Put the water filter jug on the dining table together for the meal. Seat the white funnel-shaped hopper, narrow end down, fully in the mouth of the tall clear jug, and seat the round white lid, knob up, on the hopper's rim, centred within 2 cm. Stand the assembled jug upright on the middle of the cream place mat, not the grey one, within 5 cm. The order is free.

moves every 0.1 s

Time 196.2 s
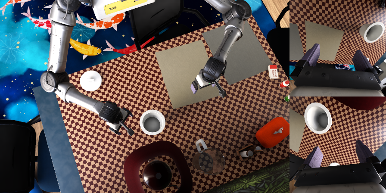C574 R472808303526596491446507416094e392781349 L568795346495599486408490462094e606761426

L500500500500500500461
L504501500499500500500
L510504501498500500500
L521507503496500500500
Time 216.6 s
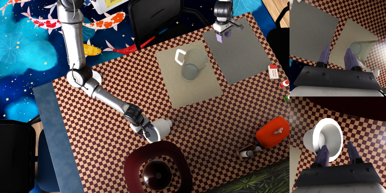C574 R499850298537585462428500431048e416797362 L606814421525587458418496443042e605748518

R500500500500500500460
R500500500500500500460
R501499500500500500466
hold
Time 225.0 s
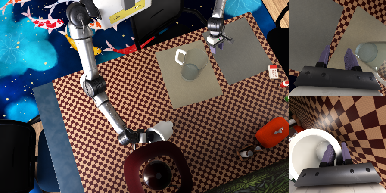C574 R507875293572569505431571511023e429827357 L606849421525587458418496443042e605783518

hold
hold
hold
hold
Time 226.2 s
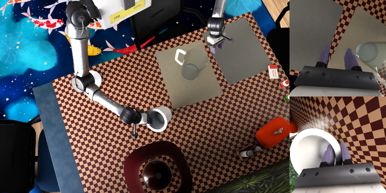C574 R504864316561579494421561499022e411835366 L606849422525587458418496443042e605783518

R498482521488493512500
R500481515488492510500
R501481511487491509500
R502481507487491509500
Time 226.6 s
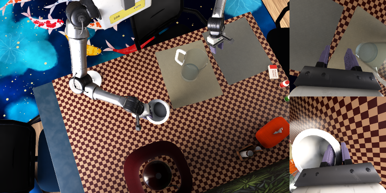C574 R504857323549586485414546479021e408833364 L606849422525587458418496443042e605783518

R504482504488490509500
R505481501488489508500
R507481499487489507500
R508481497487489507500
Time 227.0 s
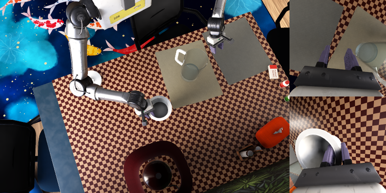C574 R506849323541588475414529459021e411828359 L606849421525587458418496443042e605783518

R509481496488489506500
R510480494488489505500
R510481494487488504500
R510481495487488503500
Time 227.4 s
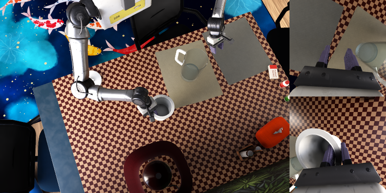C574 R510841321539585466421513440021e415823354 L606849421525587458418496443042e605783518

R510483496488489503500
R510484496490490502500
R508488497492492501500
R504492498495495501500
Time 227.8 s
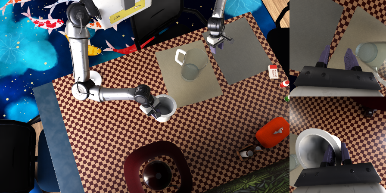C574 R514835319542581459429501429021e417819351 L606849421525587458418496443042e605783518

R501497500
R501498500499499500500
hold
hold
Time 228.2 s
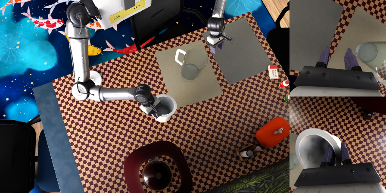C574 R514835319542581459430499428021e417819350 L606849421525587458418496443042e605783518

R500501500503500499500
R500502501506500498500
R500504502510500498500
R501504503512500498500
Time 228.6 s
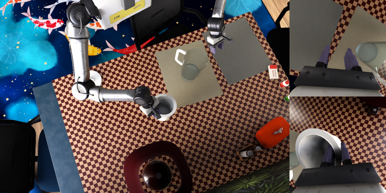C574 R514836320543584468430508429021e417819350 L606849422525587458418496443042e605783518

R502500504513499499500
R504493507512498500500
R509481511508497500500
R514468515504495500500
